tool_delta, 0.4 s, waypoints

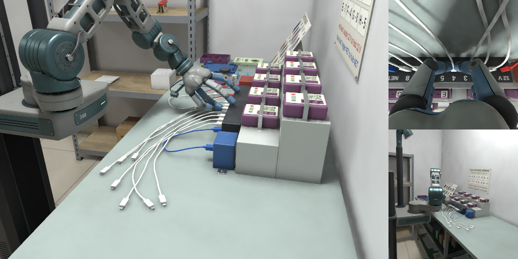R 85 424 1064, 69 70 -17, 66 -50 56, 77, tips 0 -13 157, 14 0 157, 0 83 158, -87 0 158. Base. Camera 1276, 0 44 90, 100 1 0

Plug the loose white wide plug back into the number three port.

R496507506500500500497t500502499i490500494m500500500r500500500 B500500500
